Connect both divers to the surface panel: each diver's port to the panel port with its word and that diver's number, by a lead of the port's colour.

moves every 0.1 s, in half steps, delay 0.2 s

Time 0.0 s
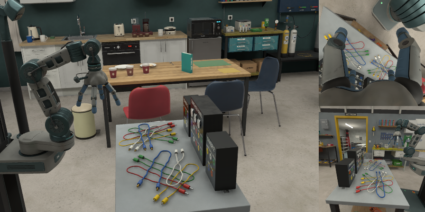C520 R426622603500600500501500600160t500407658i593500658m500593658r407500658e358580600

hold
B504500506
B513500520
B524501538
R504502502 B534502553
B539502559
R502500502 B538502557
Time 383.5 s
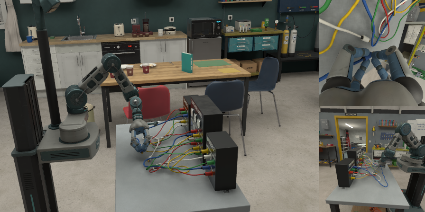C520 R472694629514570430441449437014t500478655i512500651m500511651r479500655e431589679

R539450531507430509500t500511495i492500496m500492496r517500491
R541458532505428508500t500513494i491500495m500491495r520500489
R543466534503428506500t500514493i489500494m500489494r523500487
R545472536502430504500m500490494
R550478538502430502500
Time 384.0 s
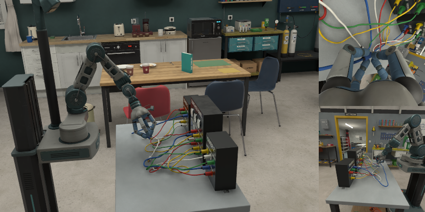C520 R483679638542577452490452413012t500478655i510500650m500510650r479500655e413573670

R556480539502428500500
R564484544502430496500
R575488550501436492500e532506477
R585496555503452488500e555518483
R594502558507466485500e569524490
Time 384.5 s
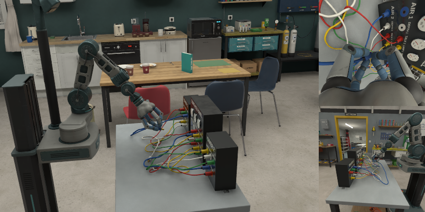C520 R497673650562577487545452425012t500479655i510500650m500509650r479500655e409569662

R591510554509482485500
R580518545509492483500
R563520533507498485500
R546516522505498488500
R533510511
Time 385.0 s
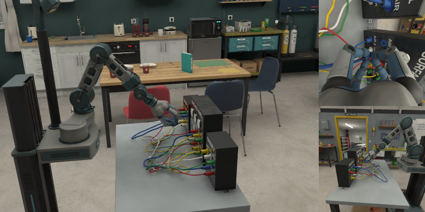C520 R520673664572569508557448437012t500479655i510500650m500509650r479500655e425575660

R525504506
R516502503t500509497i497500499m500497499r515499493
R508502501t500503499i504500502m500505502r507499497
Rt500504499r507499497
R502500500m500503501r507499497
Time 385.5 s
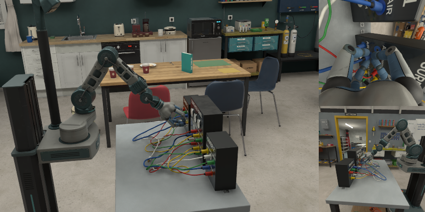C520 R529675667576564510554446436012t500479655i510500650m500509650r479500655e433579660

Rr508499497
Rr508499496
Rr508499496
Rr508498496
R502500500500500502500t500507497i498500499m500498499r510498496
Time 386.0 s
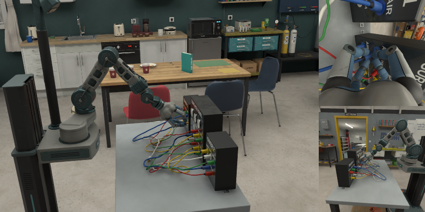C520 R529676668576564510555446436017t500477656i514500652m500514652r479500656e433579660

R514500503499502512500t500511495i493500496m500493496r515498493
R526498504498504520500i492500496m500492496r515498493
R526498502497504516500t500514494i490500495m500490495r519498491
R516498501t500512494i494500497m500494497r516498492
R510498501r516498492
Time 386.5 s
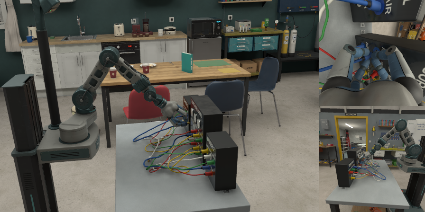C520 R532676668571570509558450436014t500478656i511500651m500511650r480500655e435579661

R510498501500500502500r516498492
R512498501498500504500r516498492
R510498501499500506500r516498492
Rt500514494i492500496m500492496r518498491
Rt500516492i488500493m500488493r523498488
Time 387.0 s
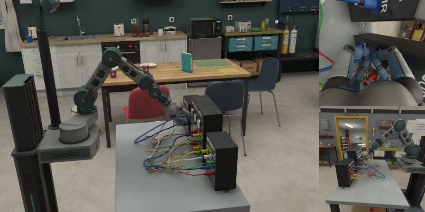C520 R535675668568573508559452435013t500478656i510500651m500510651r480500655e437580662

Rt500519490i484500490m500484490r527498484
Rt500522488i481500487m500481487r531498481
R506500499t500527483i475500480m500475480r537498473
R512500501500496500500t501529482i472500477m500472477r539498470
R516498501500494502500r539498470
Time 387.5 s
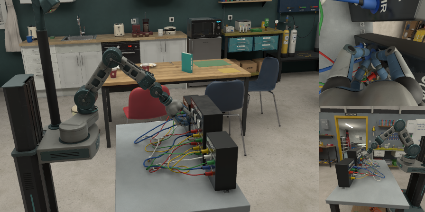C520 R536675668566575507560453436011t500479656i509500651m500509650r481500655e438580662

R514500503502500496500r539498470
R514502505501506492500t500522487i478500483m500479484r531498479
R510502503500502496500t500508496i492500495m500493495r511499494
R504500502498498504500t500499500i501500500m500501500r499500500
Rt500497500i503500500m500503500r497500500
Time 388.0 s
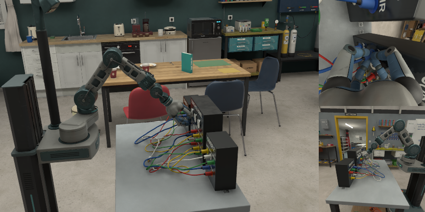C520 R537676669568573507559452435010t500479655i509500650m500508650r481500655e439580662

Rt500497500i502500500m500503500r498500500
R504496500
R502492500500496500500i499500499
R498482500m500505502
R494476499500498498500t500501502i506500506m500511509r501500502
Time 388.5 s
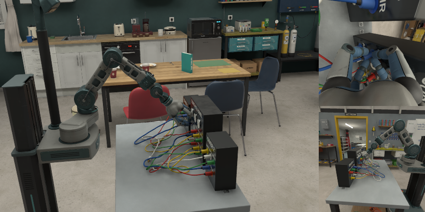C520 R537676669567574507559452435014t500475656i514500652m500508649r477500656e438580662

R478480496501498492500
R461490495503498486500t500502501i505500505
R451506494503498484500t500505500i499500501m500500502r504500500
R453522494501498486500t500505500i496500500m500496500r505500500
R469534495t500505500i495500500m500495500
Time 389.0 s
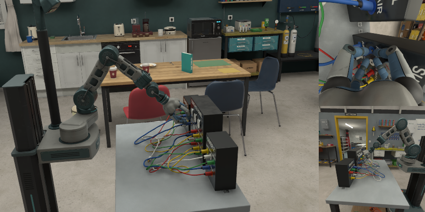C520 R532671668572569509557449436024t500476658i519500657m500518657r478500657e432577661

R488540497t500505500i496500500m500495500r504500500
R500534498500500500500t500505500i496500500m500496500r505500500
R504524500t500504500i495500500m500495500
R506514499t500504500m500495500r505500500e506516501
R510508499t500504500i495500500m500495500r505500500e502512502
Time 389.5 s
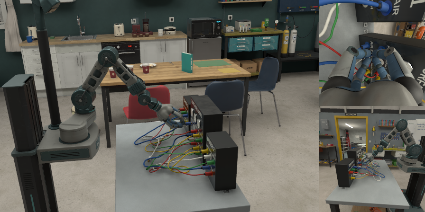C520 R526679667576564510554446436010t500484657i514500657m500513657r484500657e433579660

R510506501t500499500i494500500m500494500r501500500e506508501
R514508501t500500499i493500499m500493499r501500499e510506501
R518504502t500500499i492500498m500497498e510508501
R524502502i491500498e514506501
R532502501500496500500i494500497m500495497r503500498
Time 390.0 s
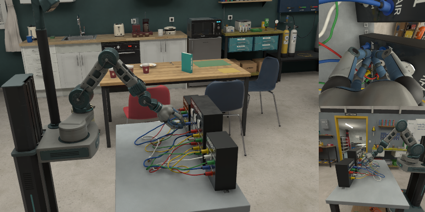C520 R526679667576564510554446436007t500484658i512500659m500511659r484500659e433580660

R536500501500492498500t500513493i477500485m500476486r522500488
R538498499500486498500t500525485i462500470m500461471r538500473
R544496500500486498500t500532477i453500455m500451456r547500460
R546496502502496496500t500529478
R545494506501510494500t500528479m500453457r543500462
